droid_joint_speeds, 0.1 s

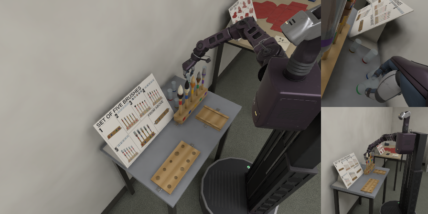R joints 50 81 -86 76 138 -33 -75, 411 -447 111, 0 0 -100, 82 57 0, 10, tips 13 24 104, 14 56 105, 6 37 55, -8 34 50, -18 33 45. Torso joints 741. Base. Camera 347 572 1058, 16 -61 -77, -98 -17 -7

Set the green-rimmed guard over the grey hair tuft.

[0.30, 0.52, 0.23, 0.77, -0.67, -0.33, 0.73, 1.00, 0.000, 0.000, 0.000, 0.000, 0.000, 0.000, 0.000, 0.000, 0.000, 0.000, 0.000, 0.000, 0.000, 0.000, 0.000, 0.000, 0.000, 0.000, 0.00]
